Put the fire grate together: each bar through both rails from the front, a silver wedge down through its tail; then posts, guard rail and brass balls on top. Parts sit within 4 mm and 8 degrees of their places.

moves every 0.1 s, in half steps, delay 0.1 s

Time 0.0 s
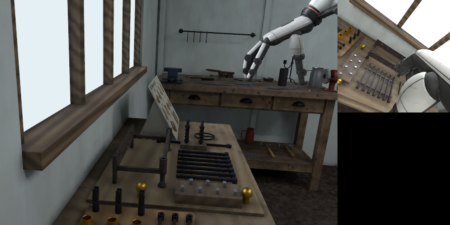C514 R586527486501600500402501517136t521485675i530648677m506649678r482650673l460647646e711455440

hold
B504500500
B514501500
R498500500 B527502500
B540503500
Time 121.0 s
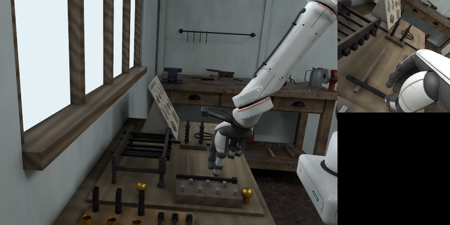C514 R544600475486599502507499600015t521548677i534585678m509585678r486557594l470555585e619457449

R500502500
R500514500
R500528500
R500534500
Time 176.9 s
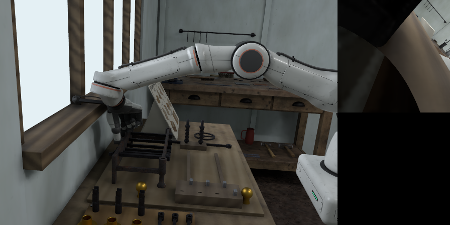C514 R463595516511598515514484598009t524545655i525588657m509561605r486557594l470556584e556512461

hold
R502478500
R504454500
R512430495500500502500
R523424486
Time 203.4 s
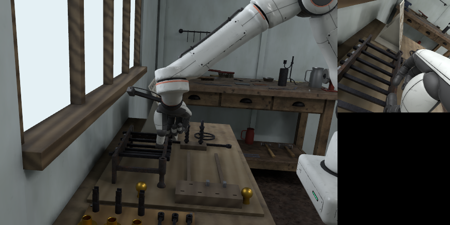C514 R501589489492599511518491598009t524545655i525589657m509562605r486557594l470555585e589470451

R577512432498504496500
R575512432
R577516430498502498500
R575518432
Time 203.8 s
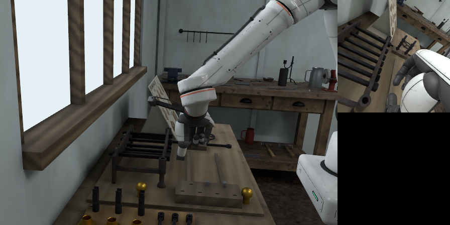C514 R518592474493599511520491598009t524545655i525589657m509562605r486557594l470555585e597465446

R572522434498502498500
R564526441498504498500
R553528452
R535528470
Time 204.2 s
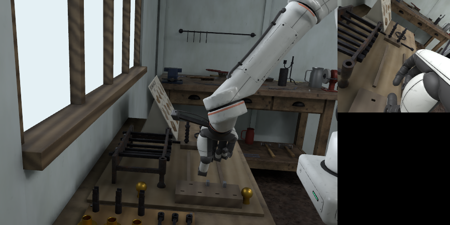C514 R533597461492599511522490597009t524545655i525589657m509562605r486557594l470555585e603463441

R518522484
hold
hold
hold
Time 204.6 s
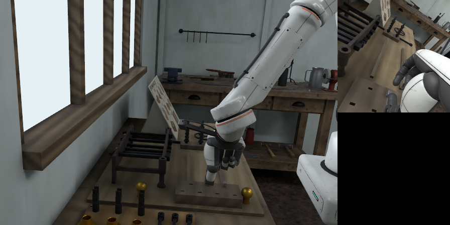C514 R536601457493599511522491597009t524545655i525589657m509562605r486557594l470555585e603463439

hold
R502512502500502500500
R502526502
R502530500
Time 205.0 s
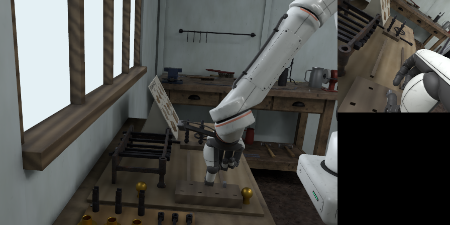C514 R536602457493599511523491597009t524545655i525589657m509562605r486557594l470555585e602463439

R502524500
R502512502
hold
R502498502
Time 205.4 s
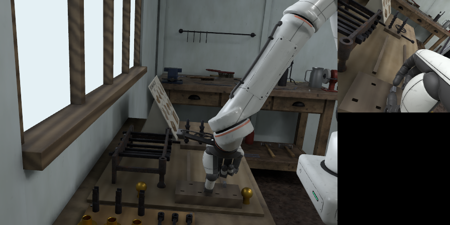C514 R536607457493599511523491597009t524545655i525589657m509562605r486557594l470555585e598466438

Rt500503500i500497500
Rt500505500i500495500
Ri500495500
Rt500503500i501495500
Rt500502500i501495500
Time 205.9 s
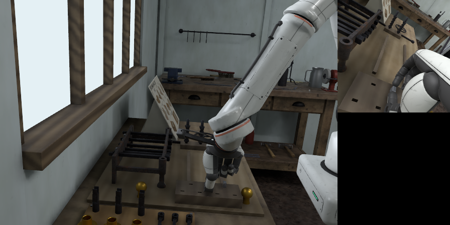C514 R536607457493599511523491597003t524549655i525585657m509562605r486557594l470555585e598466438

Rt500503500i501494500
Rt500501499i500497498r500500499
Rt501507496i501493495m500500496r500500496l500501497
Rt502512493i502488492l501500496
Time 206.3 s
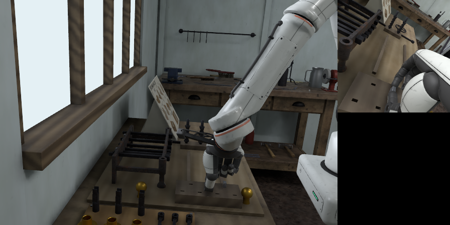C514 R536607457493599511523491597001t524550655i526581658m509562605r486557594l470555585e598465438

Rt502513493i503488493m500500495r500500496l501501496
Rt502514494i503487494m500500495r500500496l501501496
Rr500500496
Rm500500496r500501496l500501497
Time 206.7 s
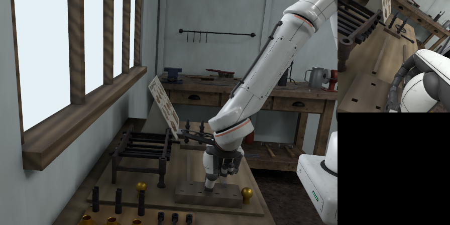C514 R536607457493599511523491597000t525551654i527581656m509562599r486557588l470557579e598466438

Rm500500496r499501496l500501497
hold
R500496502m500500496r499501496l500501497
R500480502
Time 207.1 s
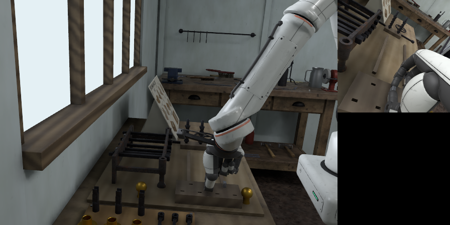C514 R536607457493599511523491597000t525551654i528581656m509562594r486558584l470558576e598466438

R500460502m500501497l500501497
R500442502m500502498r500502498
R498432502500500502500
R488416505500500504500
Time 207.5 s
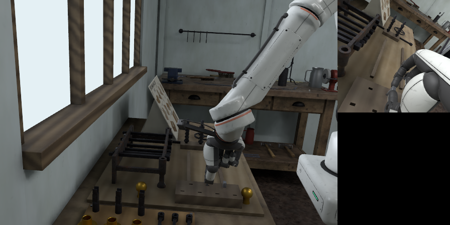C514 R536599457493599511523491597000t525551654i528581656m509563590r486559580l469559572e603463440

R477406510501500506500
R457408516501500506500
R438416521503500506500
R422438526503500506500
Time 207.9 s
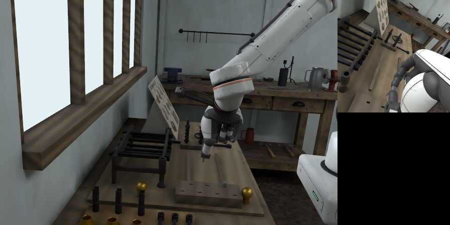C514 R530580459489599510523492597000t525551654i528581656m509564590r486560580l469559572e614458444

R409456530501500508500
R401472534501500508500
R401486534503500508500
R395498535503500510500
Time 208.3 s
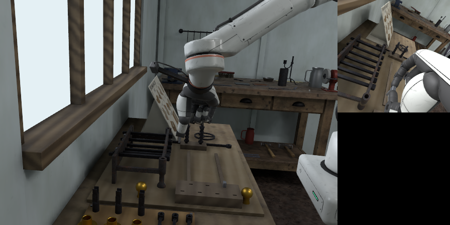C514 R511569465485598511523493597000t525551654i528581656m509564590r486560580l469559572e607461445

R395508535501500510500
R399516535501498510500
R399520533501498510500
R399526533501498510500
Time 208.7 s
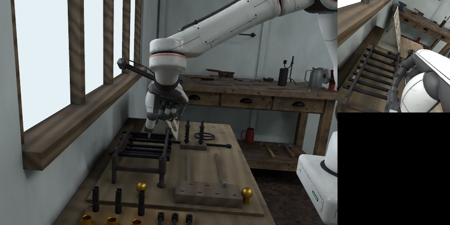C514 R488570472481597511524493597000t525551654i528581656m509564590r486560580l469559572e591469445

R405530532501498510500
R419530529501498510500
R434528523501498510500
R459524514
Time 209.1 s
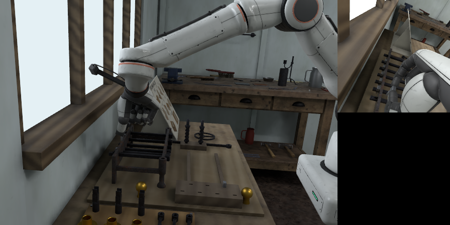C514 R467577479476596512524494597000t525551654i528581656m509564590r486560580l469559572e576481446

R481520506
R494512501500500504500
hold
hold
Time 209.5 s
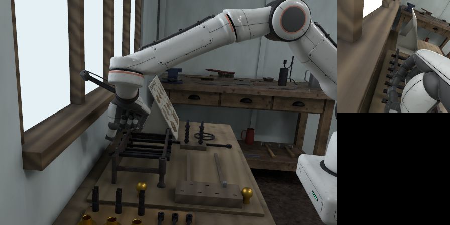C514 R461581481474596512524494597000t525551654i528581656m509564590r486560580l469559572e571486447

hold
R504502500499498490500
R504508498498498478500
R502512496499498474500
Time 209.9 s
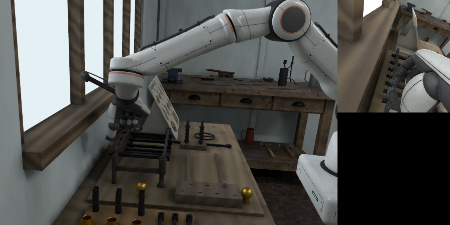C514 R461581481476596512523494597000t525551654i528581656m509564590r486560580l469559572e570487447

R502514496499498474500
R504514498498498482500
R504516500
R502512502t503514494m500500499r500501499
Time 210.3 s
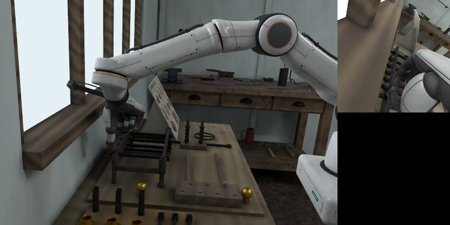C514 R462585479494599510520491597000t525551654i528581656m509564590r486560580l469559572e564496446

R502506502
hold
R502500504
R503500506
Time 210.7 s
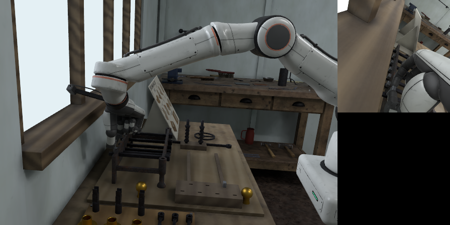C514 R462587480494599510520491598000t526551654i528581657m509564589r486561579l469559572e564496446

R503500506500500500500
hold
hold
R502498502
R502502500
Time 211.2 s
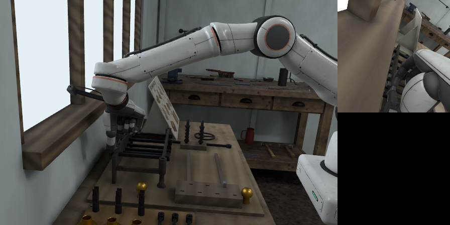C514 R462587480494599510520491598000t526551654i528581657m509564589r486561579l469559572e563496446

R502504498
R502506500
R502506500
R502506502
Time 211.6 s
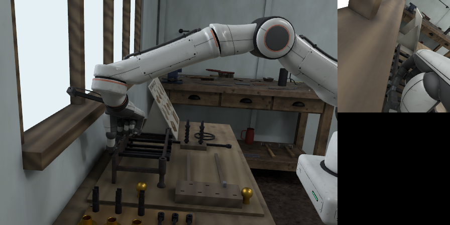C514 R462589480494599510520491598000t526551654i528581657m509564589r486561579l469559572e563497446

R502506500
R502506502
R502506502t501507497i500493497
Rt500501500i500499500
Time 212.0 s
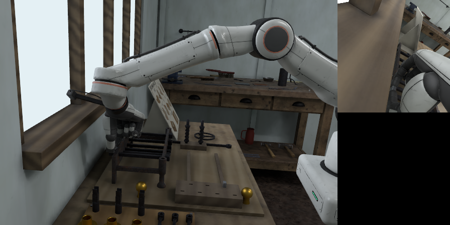C514 R462590480494599510520491598000t526551654i528581657m509564589r486561579l469559572e563498446

Rt500499500i500501500
Rt500498500i500501500
Rt500498499i500502499
Rt500498499i500502499
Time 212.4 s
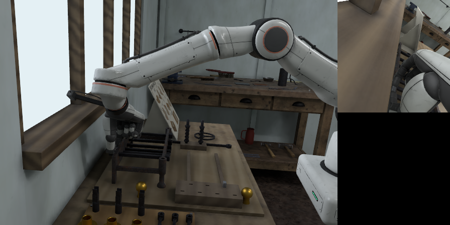C514 R462591480494599510520491598003t525549655i527583657m509564589r486561579l469559572e563498446

Rt500495500i499506500m500498506r500498505l501498505
Rt499497500m500497510l500498504
Ri498503500m500497511r500498510l501497508
Rt499500500m500500509r500498507l501499504
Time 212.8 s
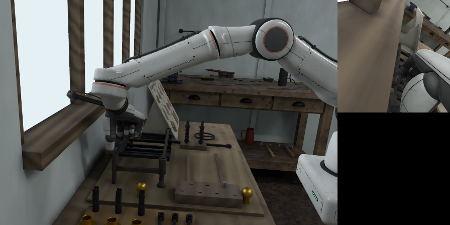C514 R462591480494599510520491598008t525545654i526588657m509561597r486559584l469557576e563498446

Rm500501506r500500505
Rr500500503l500500502
Rm500501502r500500503
Rl500500502
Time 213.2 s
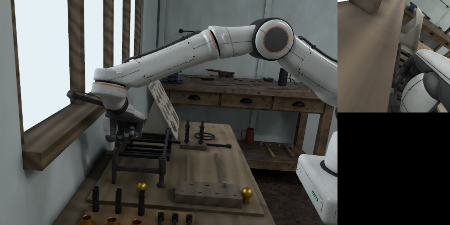C514 R462591480494599510520491598009t524545654i525589657m509561604r486558591l469556581e563498446

Rr500499502l501500502
R502488500m500500501l501500502
R502472500l501500502
R506466499
R512476499
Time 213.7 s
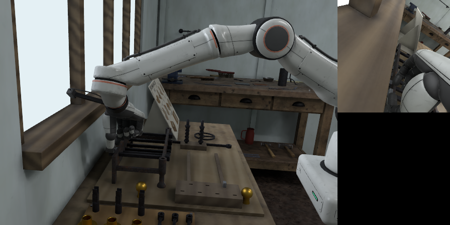C514 R462588480494599510520491598009t524545654i525589657m509562605r486557594l470556584e563497446

R526488495
R547496489l500499501
R571500483
R590506477
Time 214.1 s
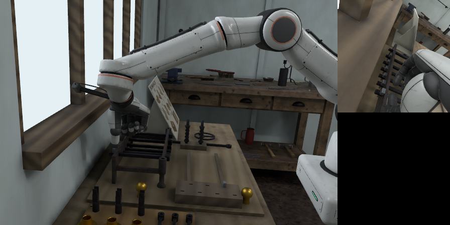C514 R468585478494599510520491598009t524545654i525589657m509562605r486557594l470556584e568491446

R598508476
R600508474500502498500
R600510474
R602512473500502498500
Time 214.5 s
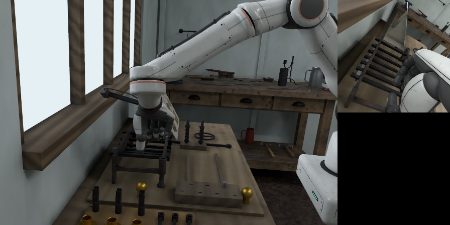C514 R488587473493599511520491598009t524545654i525589657m509562605r486557594l470555585e580477444

R602512473
R600512476500502498500
R600514476
R600516474
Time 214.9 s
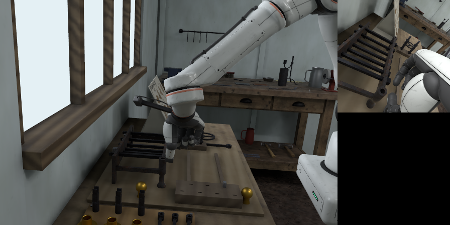C514 R510590467492599511521491597009t524545654i525589657m509562605r486557594l470555585e593468443

R600518474
R598518474500502498500
R598520474
R592524476
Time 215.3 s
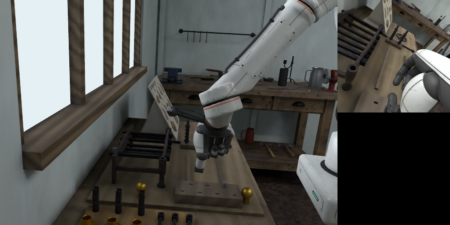C514 R531594461492599511521491597009t524545654i525589657m509562605r486557594l470555585e604462442

R573524482
R551524489
R525516493498502498500
R510506497
